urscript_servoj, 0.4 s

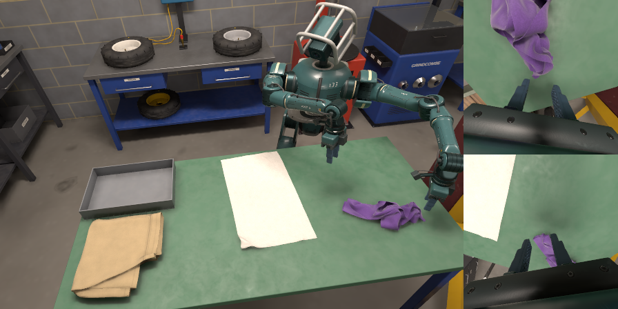R joints 107 -4 -85 58 100 -92 -1, 518 90 1013, 12 12 -98, -90 44 -6, 37. L joints 111 46 -123 51 -70 85 -101, 572 460 910, 2 3 -100, -98 21 -1, 42. Torso joints 286. Base. Camera 1408 -26 1823, -69 -24 -69, -28 96 -5
servoj([1.8659, -0.0647, -1.4892, 1.0098, 1.7368, -1.6093, -0.0214]) # right
rq_move(170) # right
servoj([1.9331, 0.7971, -2.1421, 0.8980, -1.2175, 1.4764, -1.7667]) # left
rq_move(158) # left
set_torso([0.286])
set_base([0.000, 0.000, 0.0000])

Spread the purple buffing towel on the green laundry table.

servoj([1.8612, 0.7292, -2.1241, 0.7384, -1.1660, 1.5019, -1.7143]) # left
set_base([0.000, 0.000, -0.0003])
